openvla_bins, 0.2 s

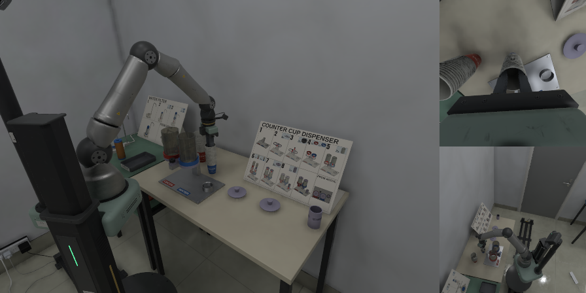R -46 3 1264, 5 90 44, 44 37 -82, 23. Base. Camera 700, -5 -90 -44

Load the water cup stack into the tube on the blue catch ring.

128 127 128 128 128 129 65 128 128 128
